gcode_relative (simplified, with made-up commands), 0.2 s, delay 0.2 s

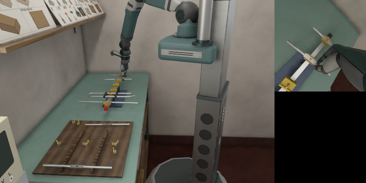R 535 -148 90, -20 55 -81, 32 -75 -58, 0, tips 15 36 124, 16 56 126, 6 45 64. Base. Camera -258 1147 623, 43 -82 -39, -89 -46 -3

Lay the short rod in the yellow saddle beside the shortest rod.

G91 G1 X0.1 Y-0.4 Z-0.1 A0.0 B0.0 C0.0 S0.4
